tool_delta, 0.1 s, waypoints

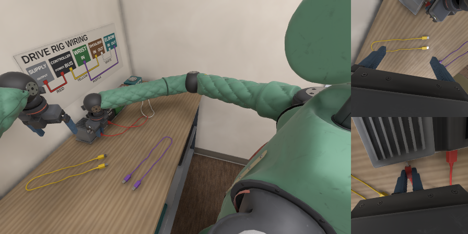R -399 619 614, -20 98 7, 30 -1 95, 13. L -440 433 439, -1 98 17, 100 0 9, 110. Base. Camera 1485, 0 64 77, 100 0 0

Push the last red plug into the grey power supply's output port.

R505500501500500500487 L500500500 B500500500
